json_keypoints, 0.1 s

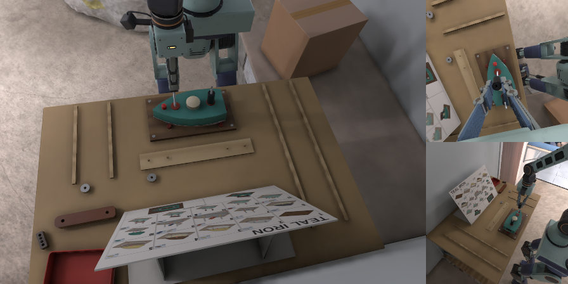R 324 -122 187, 0 0 -100, -100 0 0, 21. Base. Camera 794 -154 747, -43 16 -89, 20 98 7
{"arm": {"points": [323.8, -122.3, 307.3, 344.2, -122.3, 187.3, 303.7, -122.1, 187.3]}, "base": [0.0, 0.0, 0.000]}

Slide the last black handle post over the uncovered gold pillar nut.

{"arm": {"points": [323.5, -122.3, 306.3, 339.4, -122.3, 186.4, 308.5, -122.1, 186.2]}, "base": [-0.1, 0.0, 0.000]}
